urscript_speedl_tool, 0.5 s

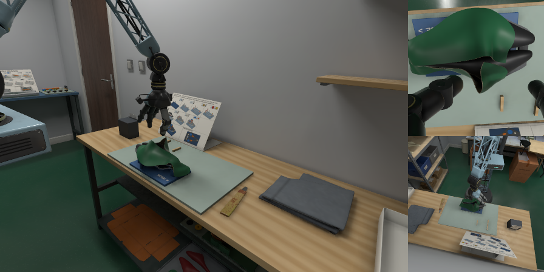R -188 312 884, -2 100 0, -68 -2 73, 89, tips 0 -29 176, 30 124 157, 0 83 178, -30 125 157. Base. Camera 514, 1 36 93, 100 -4 0

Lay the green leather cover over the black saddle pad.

speedl(in_tool([-0.010, 0.024, 0.059, 0.06, 0.00, 0.11]), a=5)
rq_move(107)
set_thumb([0.000, 0.000, 0.000])
set_index([0.000, 0.000, 0.000])
set_middle([0.000, 0.000, 0.000])
set_ring([0.000, 0.000, 0.000])
set_base([0.000, 0.000, 0.000])
